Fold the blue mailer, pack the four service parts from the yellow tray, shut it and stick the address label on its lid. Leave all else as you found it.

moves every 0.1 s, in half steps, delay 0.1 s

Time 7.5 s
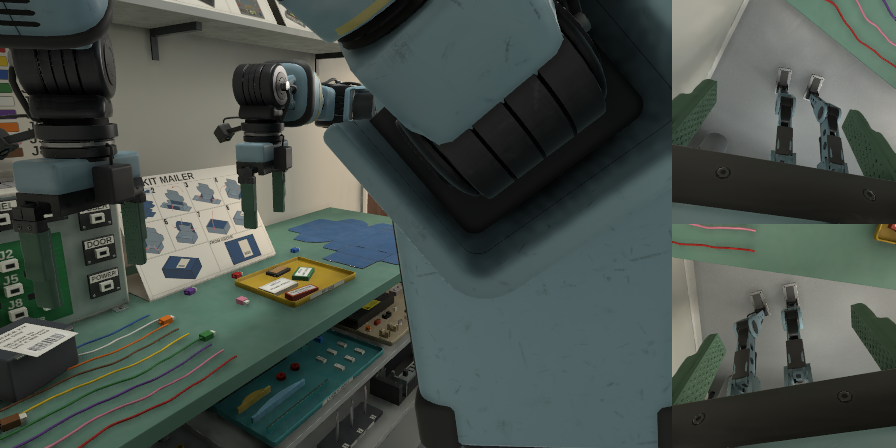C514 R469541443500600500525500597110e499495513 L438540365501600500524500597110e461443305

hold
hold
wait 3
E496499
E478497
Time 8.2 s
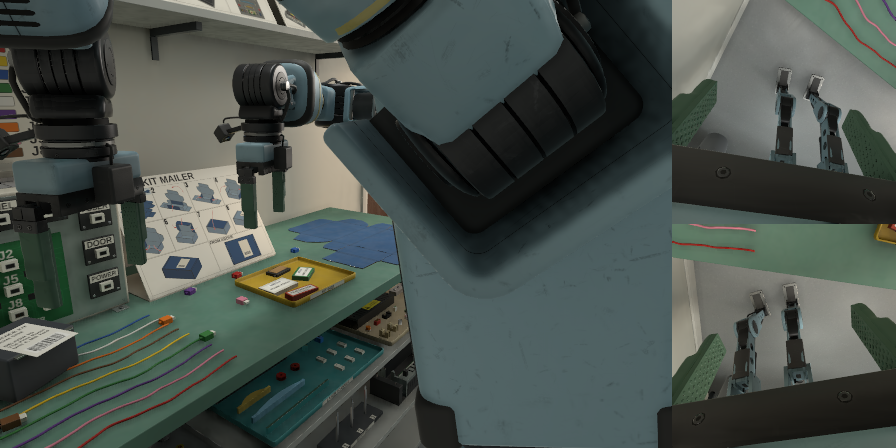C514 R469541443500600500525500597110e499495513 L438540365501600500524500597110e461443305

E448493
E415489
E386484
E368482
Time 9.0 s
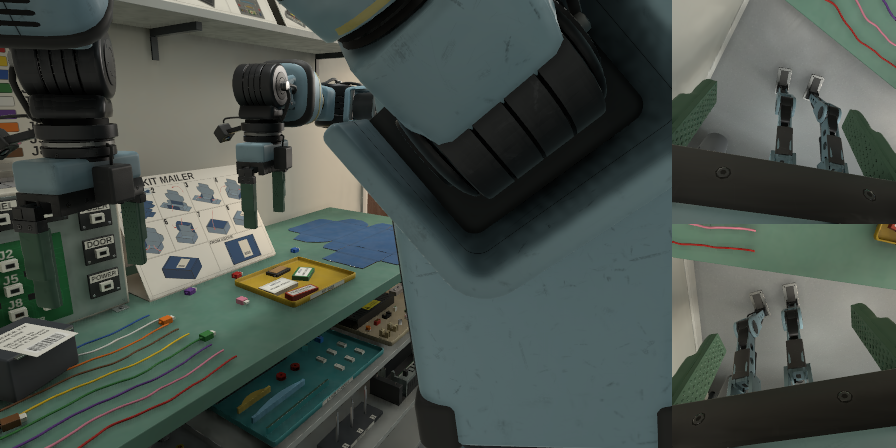C514 R469541443500600500525500597110e499495513 L438540365501600500524500597110e461443305

hold
hold
hold
hold
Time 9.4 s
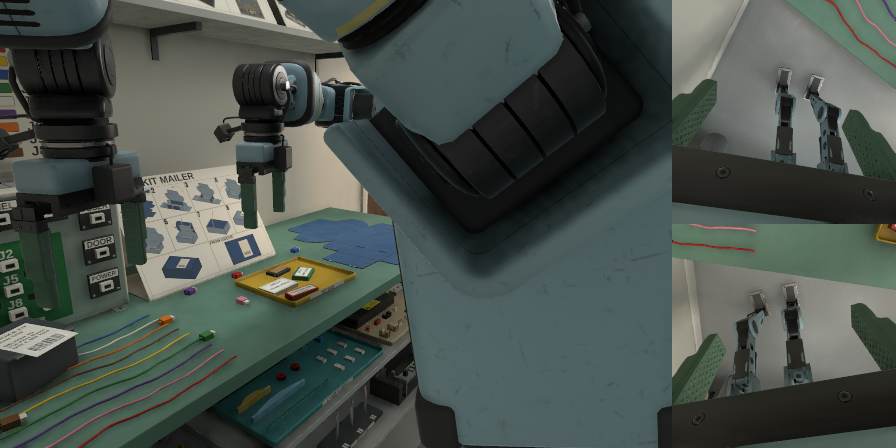C514 R469541443500600500525500597110e499495513 L438540365501600500524500597110e461443305

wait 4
B500498500
B499496499
B499494498
B499492498
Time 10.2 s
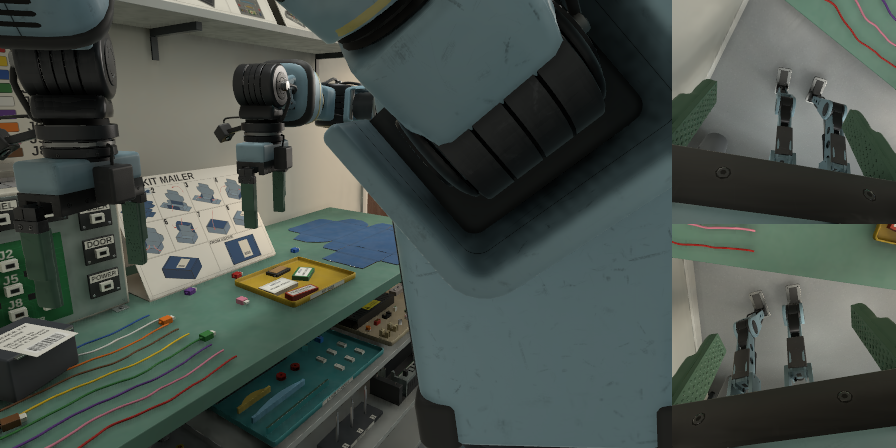C514 R470541443500600500525500597110e499495514 L438540366501600500524500597110e461443306

B498491497
B497489497
B497487496
B497485496
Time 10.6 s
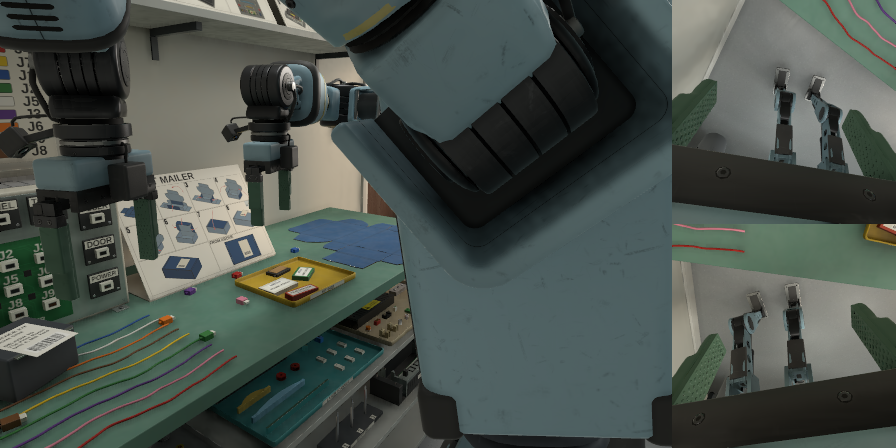C514 R472541448500600500525500597110e502495518 L440540370501600500525500597110e462443310

B497483495
B497481495
B496480494
B496478494
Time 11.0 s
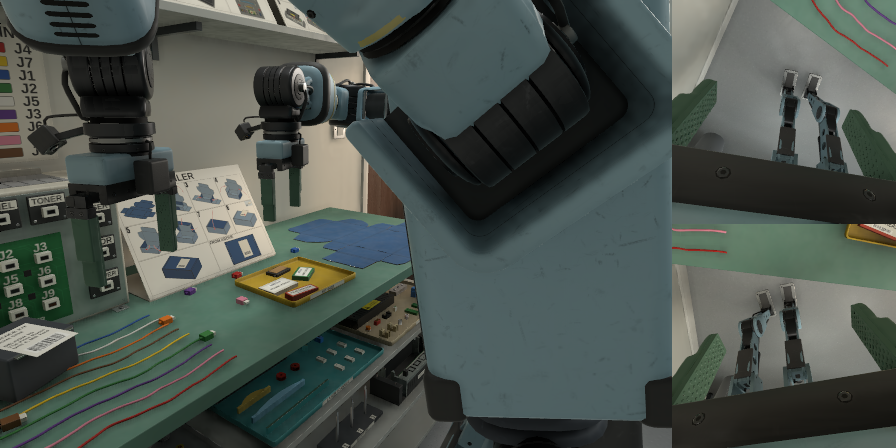C514 R476541456500600500527500596110e507495525 L443540379501600500527500596110e464443319

B496476493
B495475493
B495474493
B495472492
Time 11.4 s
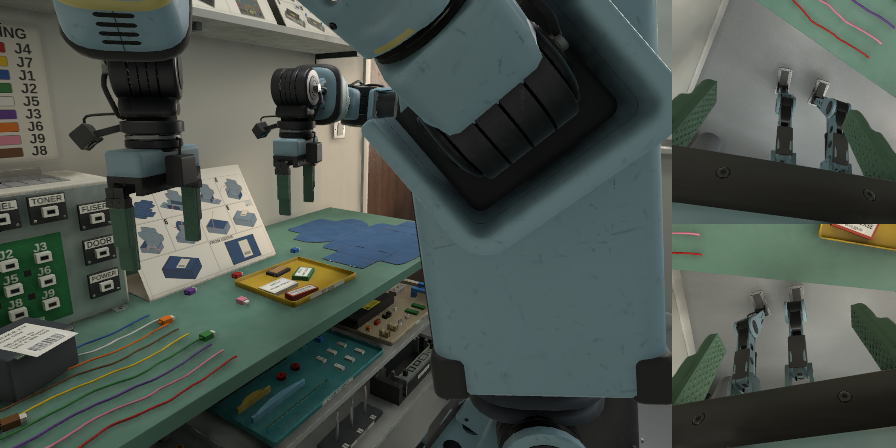C514 R482541467500600500529500596110e515495536 L447540390501600500529500596110e467443330

B494471492
B494470492
B494468491
B493467490
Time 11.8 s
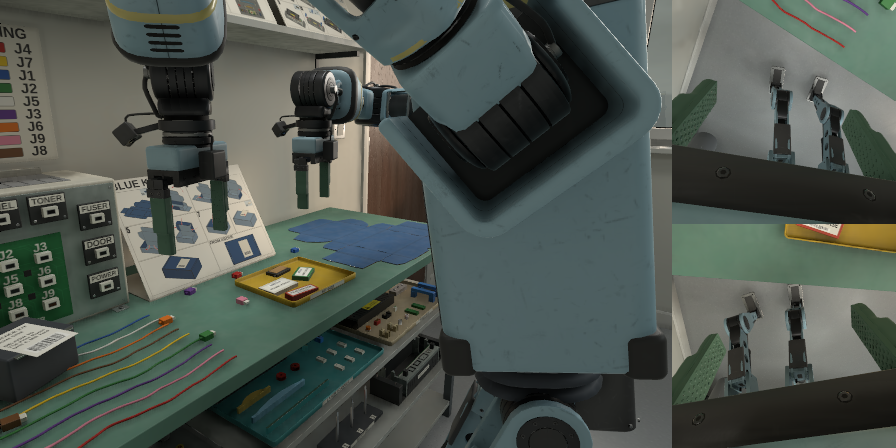C514 R489541480500600500531500595110e524495548 L453540404501600500531500595110e471443343

B493466490
B493465490
B493464490
B493463490
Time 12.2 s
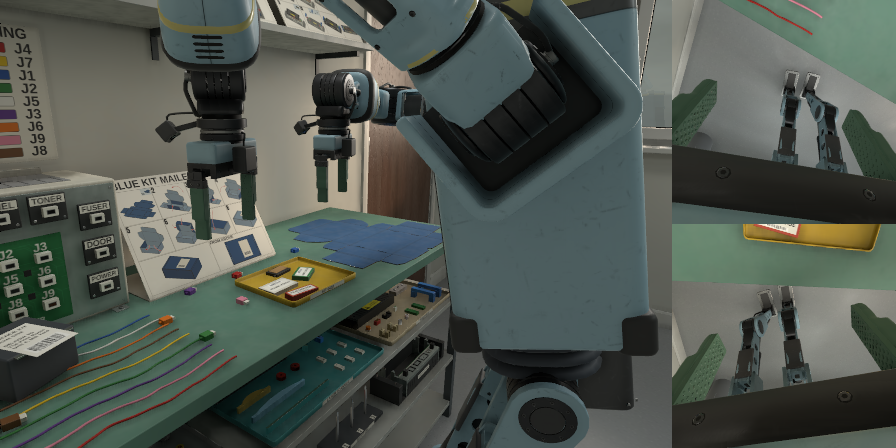C514 R499541495500600500534500594110e536495563 L460540421501600500534500594110e477443359

B493463490
B493462489
B492461489
B492461489
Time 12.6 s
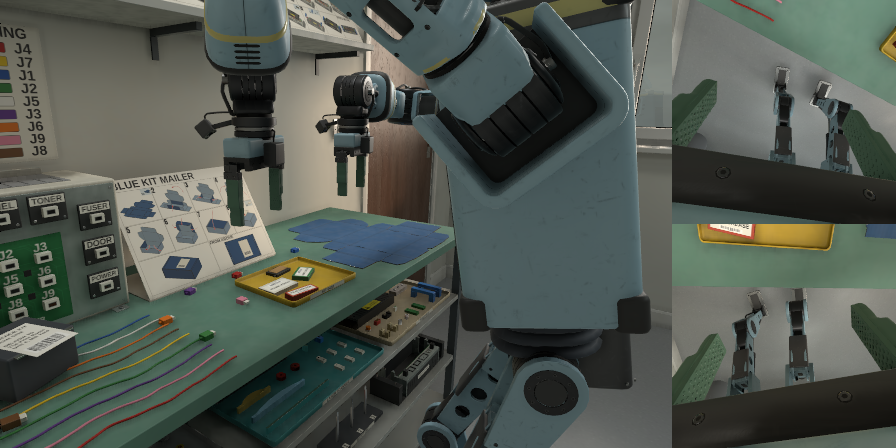C514 R510541512500600500537500593110e548495578 L468540439501600500537500593110e483443377

B492461489
B492460489
B492460489
B492460489
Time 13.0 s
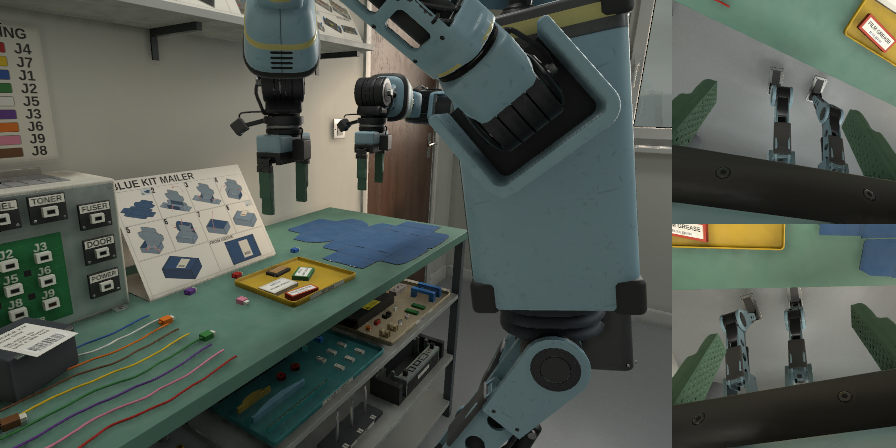C514 R522541529500600500540500592110e563495594 L478540458501600500540500592110e491443395

B493461489
B493461489
B492461489
B492461489
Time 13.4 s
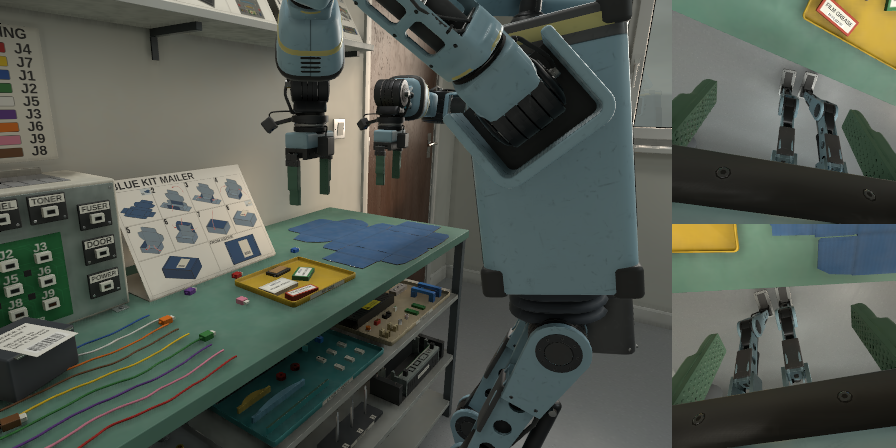C514 R534541546500600500543500590110e578495609 L488540476501600500543500590110e499443413

B492461489
B492461489
B493462489
B493463489
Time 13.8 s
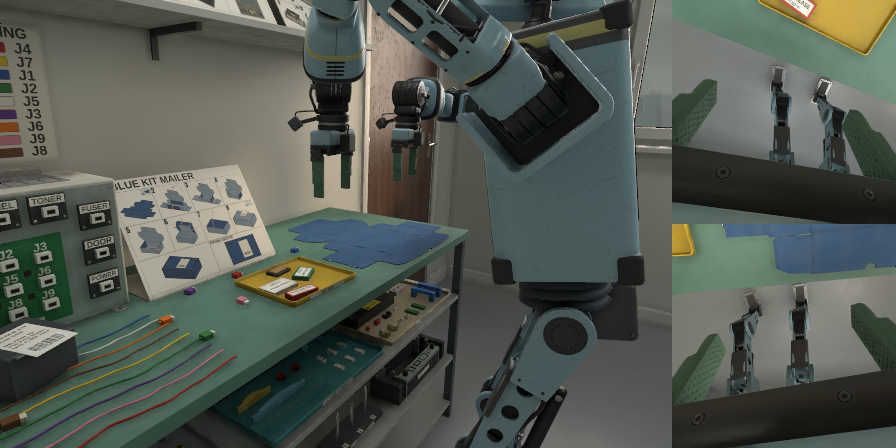C514 R548541562500600500546500589110e593495624 L499540494501600500546500589110e507443431

B493464490
B493465490
B493465490
B493466490
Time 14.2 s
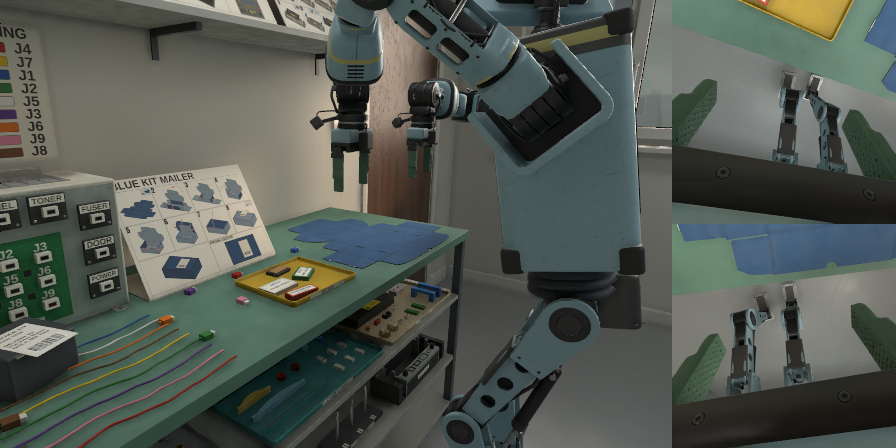C514 R560541577500600500549500587110e607495637 L510540510501600500549500587110e516443447

B494467491
B494468491
B494470492
B494471492
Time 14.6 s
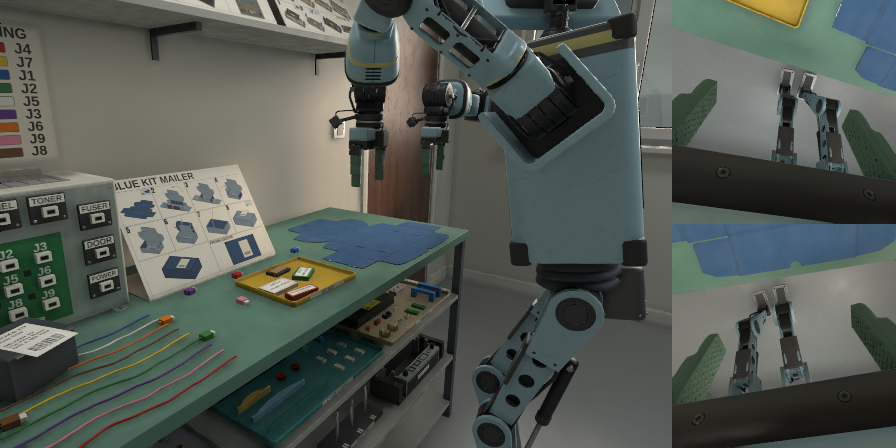C514 R572541590500600500552500586110e621495649 L520540525501600500552500586110e524443461

B495472492
B495474493
B495475493
B495476493
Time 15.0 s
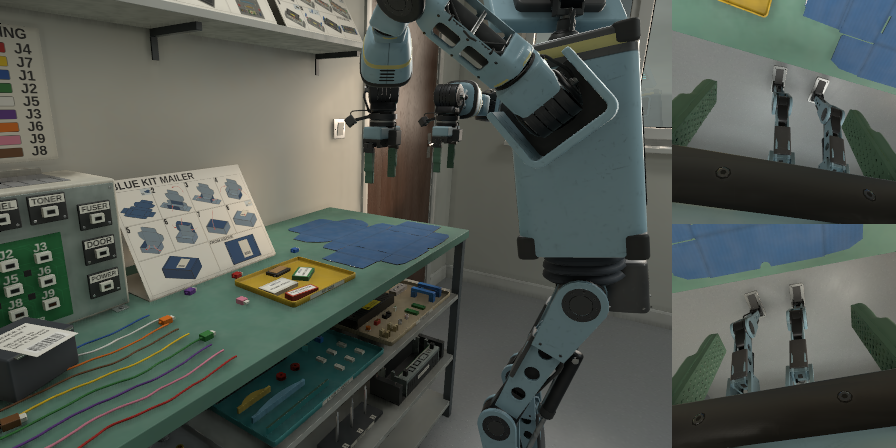C514 R583541601500600500554500584110e633495658 L528540537501600500554500584110e531443473

B496478494
B496481495
B497482495
B497484495
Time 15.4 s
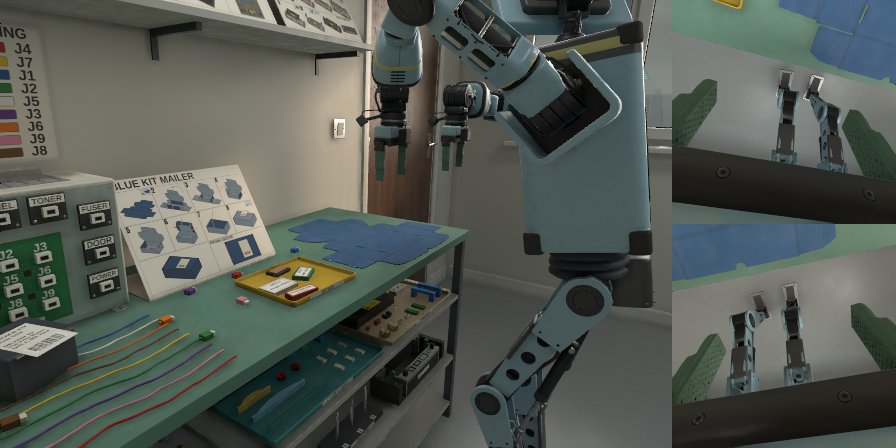C514 R591541609500600500555500583110e642495665 L536540546501600500555500583110e537443482

B497485496
B497487496
B498489497
B499491497
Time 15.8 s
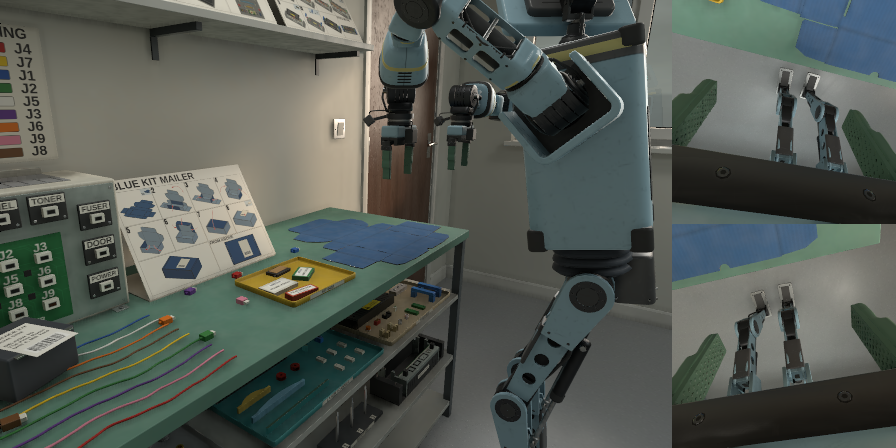C514 R597541614500600500557500582110e649495670 L541540552501600500556500583110e541443488

B499493498
B499495499
B499496499
hold
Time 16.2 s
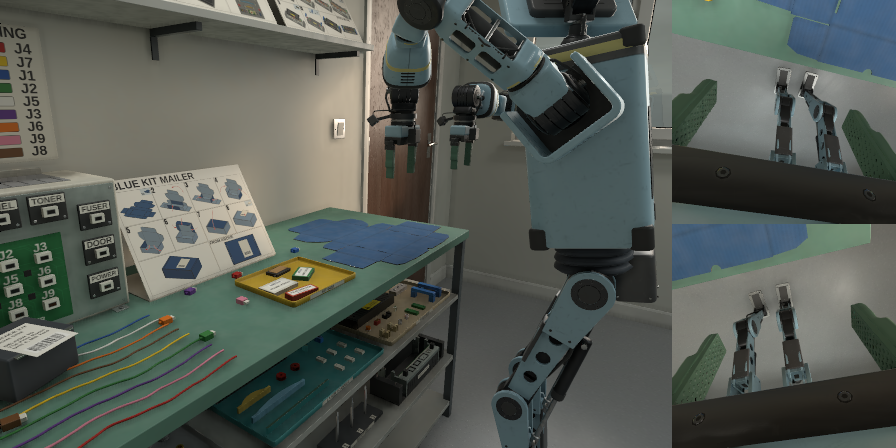C514 R600541617500600500557500582110e652495672 L543540555501600500557500582110e543443491

hold
hold
E501500
E513502
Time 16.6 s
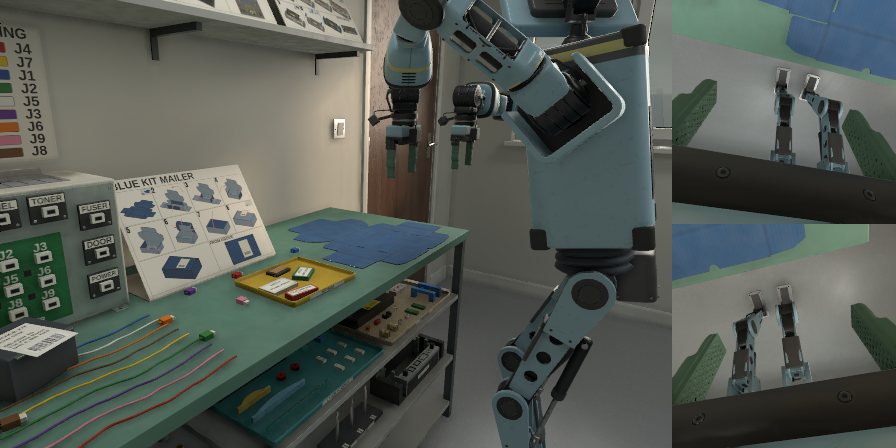C514 R600541617500600500557500582110e653495673 L543540556501600500557500582110e544443492

E538505
E572510
E604514
E627517
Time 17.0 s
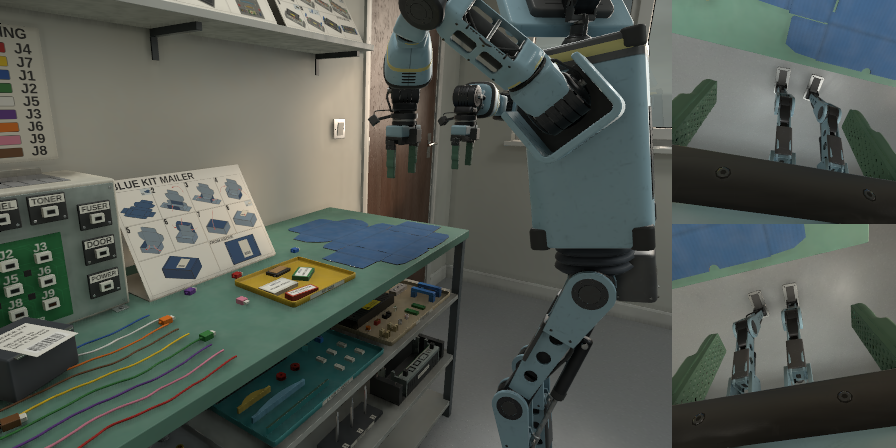C514 R600541617500600500557500582110e653495673 L543540556501600500557500582110e544443492

E637519
E633519
E616516
E586512
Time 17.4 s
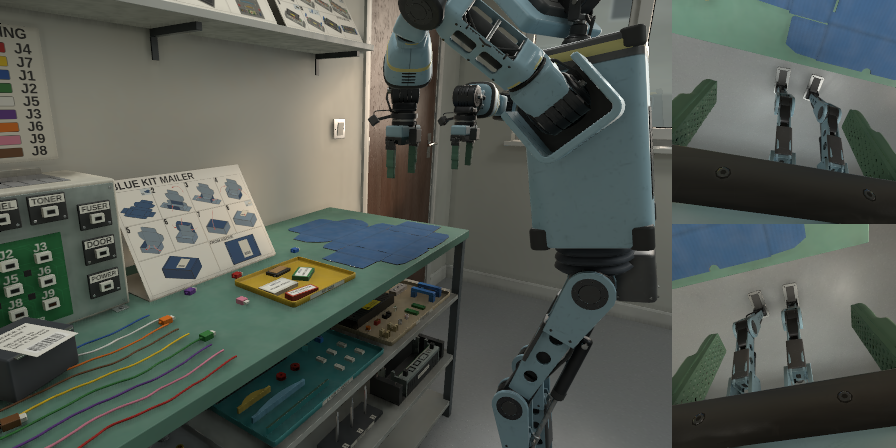C514 R600541617500600500557500582110e653495673 L543540556501600500557500582110e544443492

E551507
hold
hold
hold
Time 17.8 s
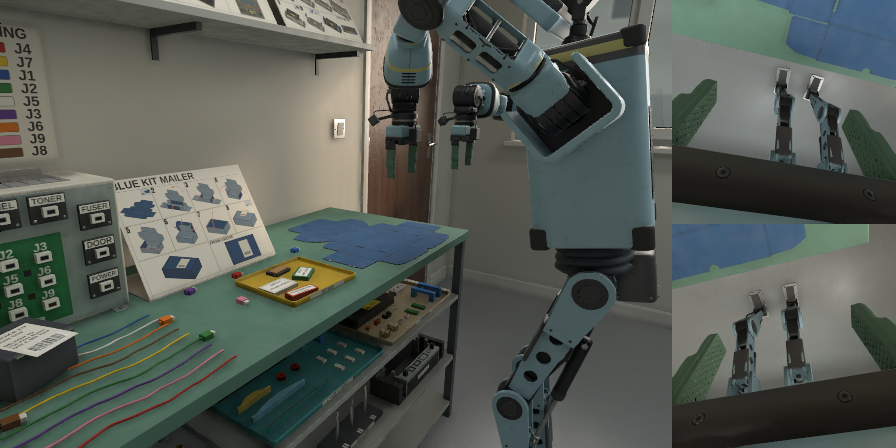C514 R600541617500600500557500582110e653495673 L543540556501600500557500582110e544443492

hold
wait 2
R500502500 L500502500
R500512500499500498500e495524503 L500514500499500498500e477530492
R500528500498500497500e486554508 L500530500498500497500e457566484
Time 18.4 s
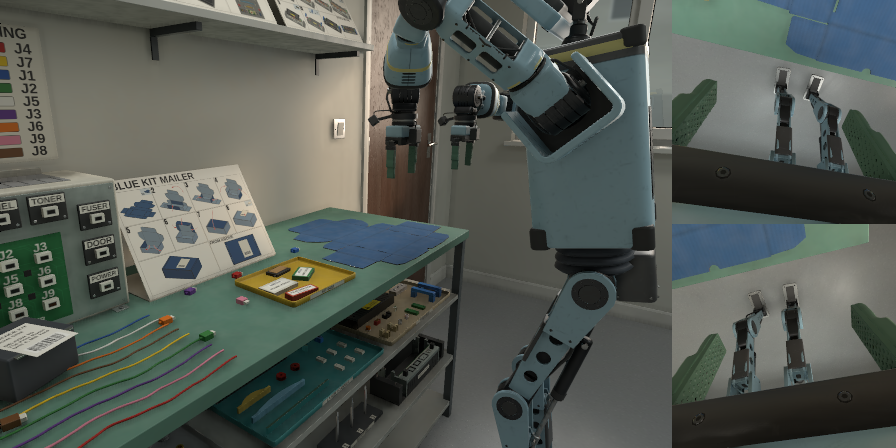C514 R600542617500600500557500582110e652497673 L543541556501600499557500582110e542446491

R500544500e479574512 L500544500e447588481
R497546500500500500500e478580513 L500548500500500500500e449596480
R500550500e480582509 L500552500500500500500e453602482
R502544499e481572508 L500544500e464592486
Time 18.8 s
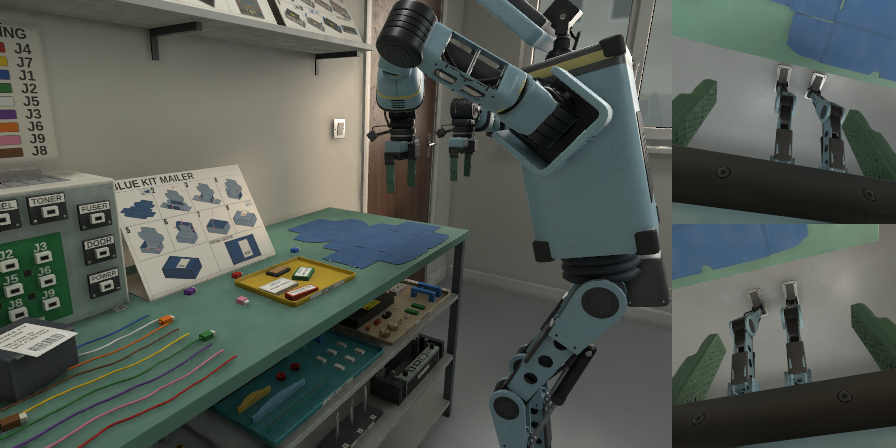C514 R600552617502600499557500582110e649510675 L543551556503600498557500582110e533461488

R500538500e483562507 L501536502e472578488
R500536500e485558506 L501534502e476574490
R500536500e485558503 L502538499e479574491
R500534500e485554503 L500534500e483568493
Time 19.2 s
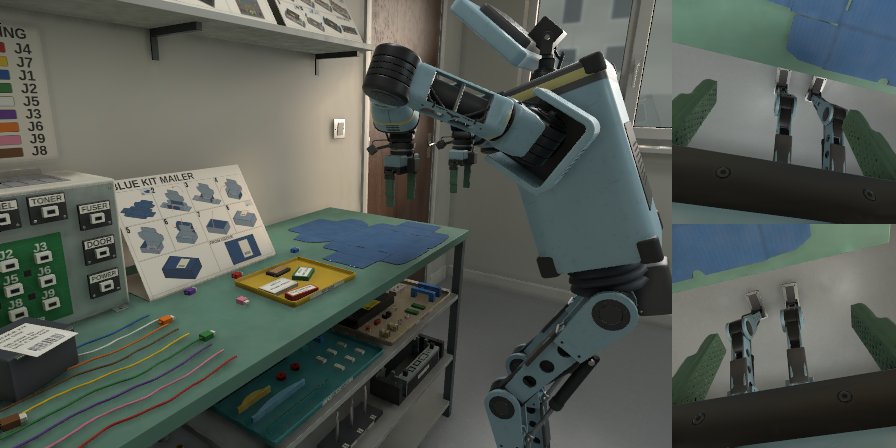C514 R600562617501600499557500582110e644529677 L543561555502600498557500582110e525484485

R500534500e485552503 L500532500e484568494
R500536500e487556502 L501536502501500502500e484576494
R500534500501500502500e488554501 L501536502e484574494
R500534500e488552501 L500534500e487572495
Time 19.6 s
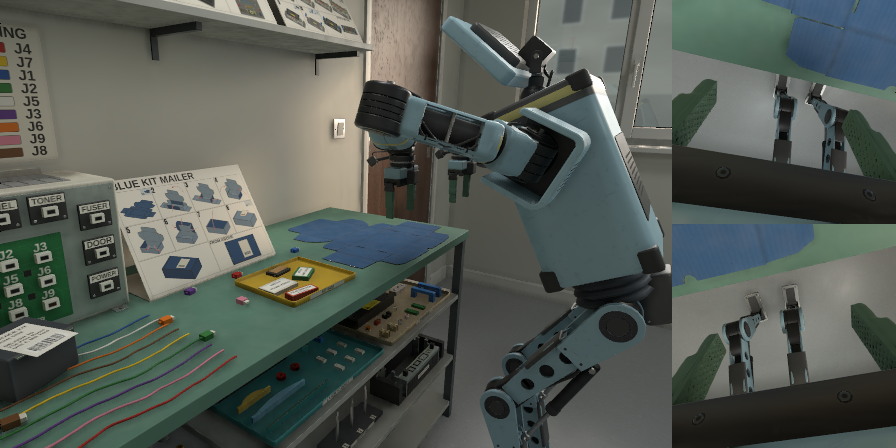C514 R600569617501600499557500582110e642538677 L544568556502600499557500582110e522496484

R500538500e488554501 L500536500e487578495
R500536500e487556499 L500536500e486582498
R500528500e486550498 L500530500501500502500e489580498
R500516500501500502500e489536498 L500518500e490568500
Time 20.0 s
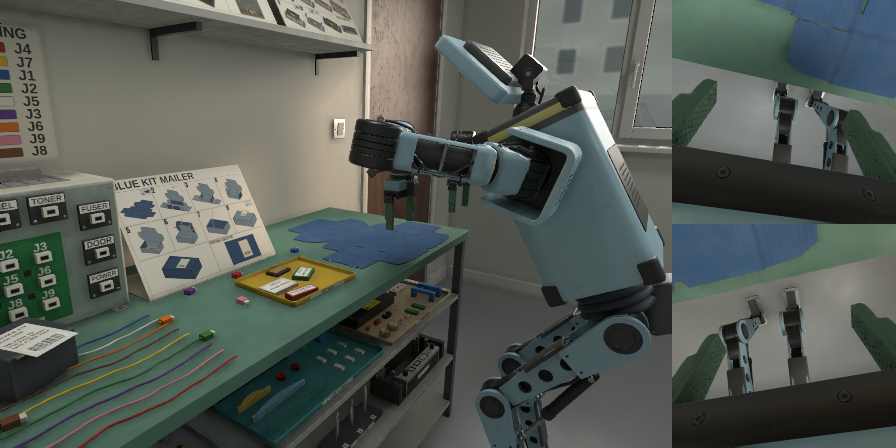C514 R600578617501600500557500582110e639553677 L543576556501600499557500582110e518518484

Re493516497 L500504500e493544500
hold
hold
hold
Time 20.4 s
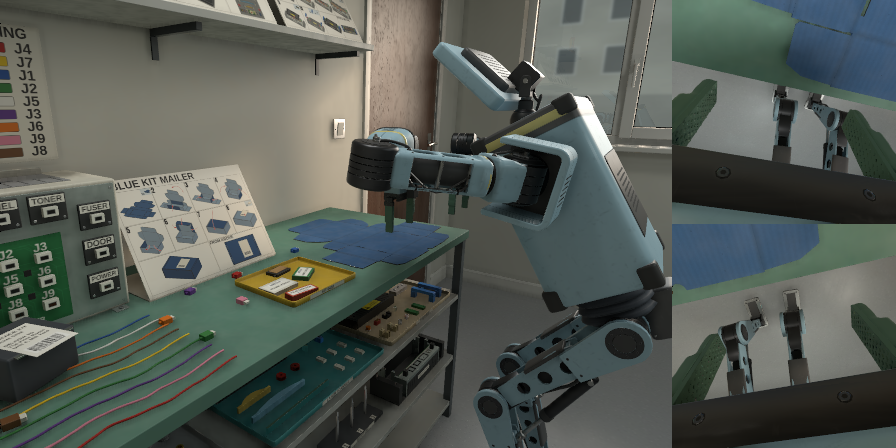C514 R600578617500600500557500582110e638555677 L543576555500600499557500582110e517523484

hold
R514510502491512491500e522488511 L497520510502500499485
R529518504483524480496e543474523 L492542520503500498460
R545526505473534468500e569464532 L487564531507500495465
R555528505462546460497e587470529 L484576536508500494464
